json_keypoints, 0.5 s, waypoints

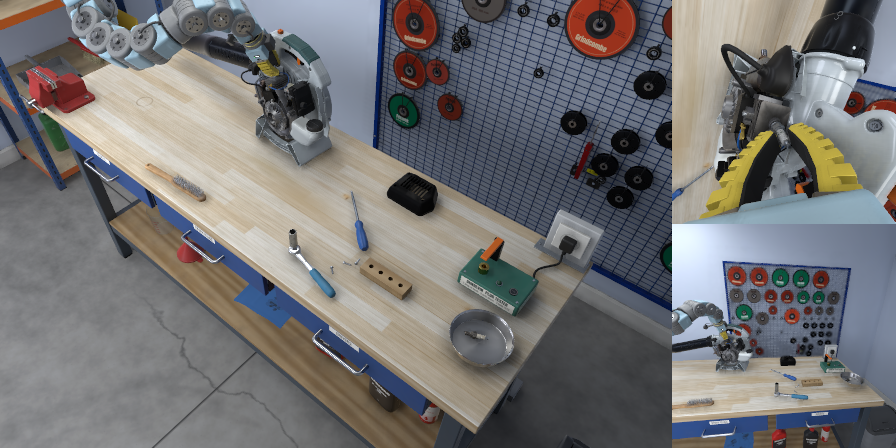R 482 428 271, -3 46 -89, -68 64 36, 13. Base. Camera 1727 -374 1150, -53 44 -73, 65 76 -1
{"arm": {"points": [485.9, 372.2, 377.0, 493.3, 417.3, 264.8, 470.7, 438.4, 276.7]}, "base": [0.0, 0.0, 0.000]}

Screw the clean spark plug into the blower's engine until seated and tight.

{"arm": {"points": [487.5, 371.8, 376.6, 479.4, 419.2, 266.2, 485.4, 436.5, 275.0]}}
